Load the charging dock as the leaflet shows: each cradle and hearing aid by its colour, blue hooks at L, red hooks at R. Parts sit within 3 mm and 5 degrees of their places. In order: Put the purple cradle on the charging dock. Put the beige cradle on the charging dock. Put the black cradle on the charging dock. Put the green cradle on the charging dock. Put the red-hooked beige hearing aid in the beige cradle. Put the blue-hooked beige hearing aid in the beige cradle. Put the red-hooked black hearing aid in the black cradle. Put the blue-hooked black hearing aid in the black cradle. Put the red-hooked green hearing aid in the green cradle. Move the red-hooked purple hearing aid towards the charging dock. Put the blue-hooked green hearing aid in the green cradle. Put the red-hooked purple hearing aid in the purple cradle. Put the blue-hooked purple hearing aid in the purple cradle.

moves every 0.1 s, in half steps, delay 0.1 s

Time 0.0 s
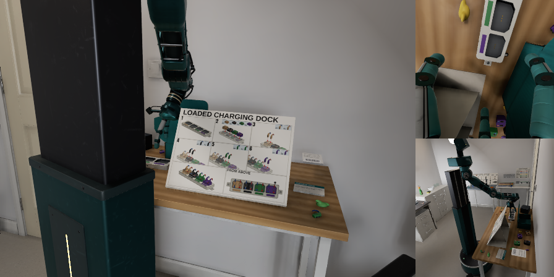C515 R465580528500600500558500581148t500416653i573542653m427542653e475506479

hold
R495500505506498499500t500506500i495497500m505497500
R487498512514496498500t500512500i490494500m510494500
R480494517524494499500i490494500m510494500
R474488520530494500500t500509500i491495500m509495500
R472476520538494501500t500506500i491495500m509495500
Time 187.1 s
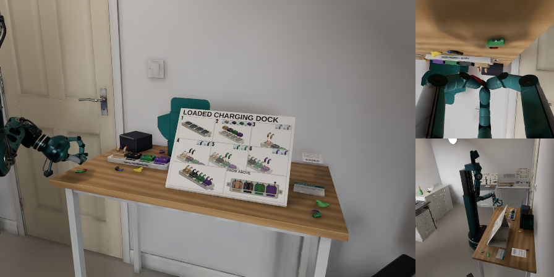C515 R381592514549544576436459565009t500485636i511506636m491505635e363564418

R531490525546548533500i498497498
R531490525546548531500i498497498
R533490525544548531500i498496498m501498499
R533490525544550531500i498496498m501498499
R531492525544550529500i498496498m501498499
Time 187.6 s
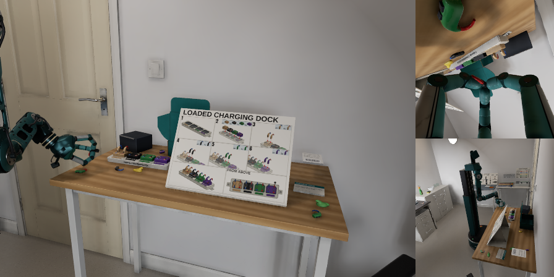C515 R390589520570531565482420557009t500485636i511506636m491505634e359565428

R531492525544550529500i498496498m501498499
R531492525544550529500i498496498m501498499
R531492525544552529500i498496498m501498499
R531492525542552529500i498496498m501498499
R531492525542552529500i498496498m501498499
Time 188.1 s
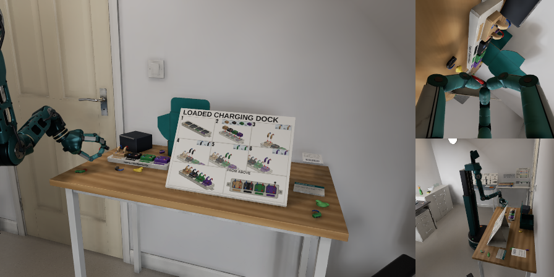C515 R398588526586529542521405523009t500485636i511506636m491505634e357565441

R531494525542552529500i498496498m501498499
R531494523540554528500i498496498m501498499
R531494523538554528500i498496498m501498499
R533494525539556526500i498496498m501498499
R532496527539556526500i498496499m501498499
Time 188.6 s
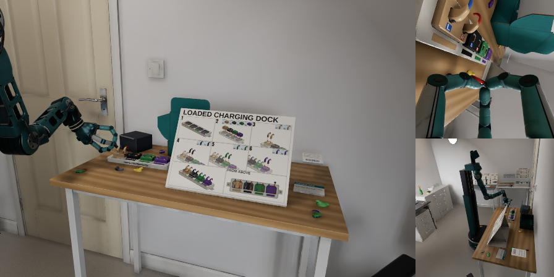C515 R408586532590543507543416466009t500485636i511506636m491505634e359562456

R534498527539556526500i498496499m501498499
R534500527537558526500i498496498m501498499
R536502528535558525500i498496498m501498499
R538504530535558523500t500504497i498496498m501498499
R538506532531558521500i498496498m501498499
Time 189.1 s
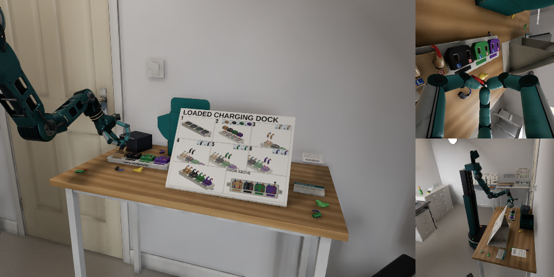C515 R417587538574564480527445421008t500485636i511506636m491505634e365555471

R538508532529556521500i498496498m501498499
R534510527526548518500i498496498m501498499
R529512523522540515500i498496498m500498499
R520514517517530511500i498496498m500498499
R513516510511518506500i499496498m500498499
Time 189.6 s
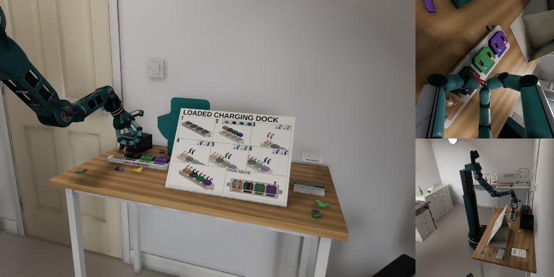C515 R425590545550581468494467406008t500485636i511506636m491505634e374546483

R505512505506508503500t500503498i499497499m499499500
Ri499497499m499499501
R500500500i499497499m499499501
Rt500502498i500498499m498499501
R500502500t500502499i499498499m500500499
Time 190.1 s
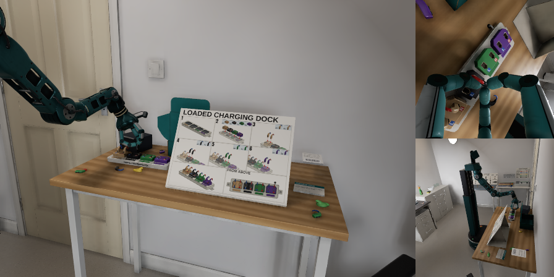C515 R426592546546583468489470405009t500485636i511506636m491505635e376544485

R500512500505502497500i499498499
R498524498507502495500i499498499
R497526495507502495500i499498499
R498520498507502497500i499498499m500500501
R500514500i499498499
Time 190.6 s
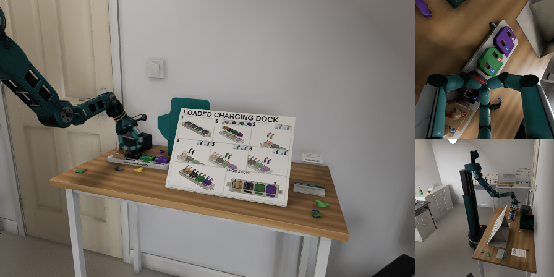C515 R426596545548583471487474404009t500485636i511507636m491505634e375546483

R500512500i499498499
R500510500i499498499
R498508500i499498499
R498508500i499498499
R500506500i499498499
